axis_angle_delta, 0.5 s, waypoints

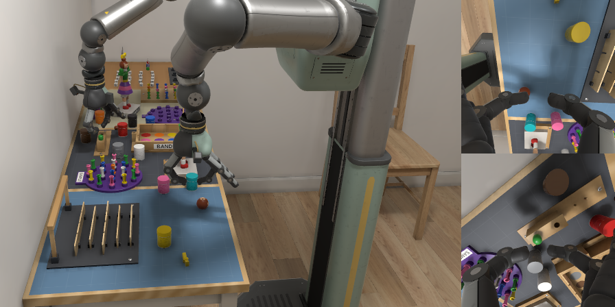R 631 -258 76, -3 -4 -100, -50 -87 5, 23, tips 0 -21 129, 23 102 129, 0 20 131, -23 100 132. L 379 166 112, 0 0 -100, 100 -3 0, 24, tips 0 22 129, 23 -103 129, 0 -20 130, -23 -100 132. Base. Camera 479 1218 723, -16 -88 -44, -99 16 5

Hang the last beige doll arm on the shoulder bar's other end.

right position: -0.1 0.0 -3.4; rotation: -0.74 0.66 0.10 0.3; gripper: 2.3; thumb: 0.0 0.0 0.0; index: 0.0 0.0 0.0; middle: 0.0 0.0 0.0; ring: 0.0 0.3 -0.3
left position: 0.0 0.0 0.0; gripper: 2.4; thumb: 0.0 0.0 0.0; index: 0.0 -0.1 0.0; middle: 0.0 0.0 0.0; ring: 0.0 -0.4 -0.3
base: 0.0 0.0 0.0
